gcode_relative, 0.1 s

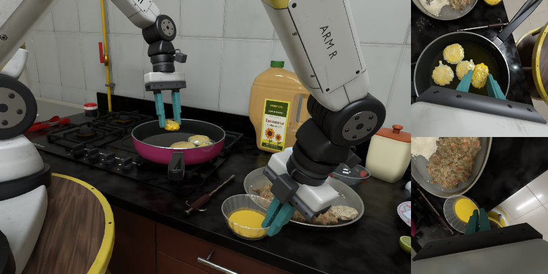R 577 -103 906, -8 32 -94, 23 -91 -33, 5. L 462 287 1006, 7 -26 -96, -97 -25 0, 38. Camera 306 -454 1229, 32 89 -33, 94 -33 5

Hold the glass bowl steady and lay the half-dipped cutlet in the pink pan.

T1 G91 G1 X0.0 Y0.0 Z0.0 A0.0 B0.0 C0.0 S6.4
T2 G91 G1 X-5.9 Y19.7 Z-6.0 A0.0 B0.0 C0.0 S37.6
